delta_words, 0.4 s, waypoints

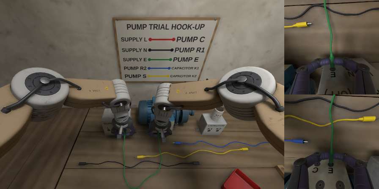R 81 575 353, 0 99 10, -100 0 0, 5, tips 0 -11 129, 0 10 130. L -86 569 355, 0 100 4, -100 0 0, 5, tips 0 12 130, 0 -10 130. Base. Head 0 40. Camera 1393, 0 65 76, 100 0 0

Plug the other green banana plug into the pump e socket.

R right 1 up 1 away 15 tipaway 0 close 5t500514491i500478484 L left 1 up 1 away 15 tipaway 1 close 5t500486491i500522483 B500500500
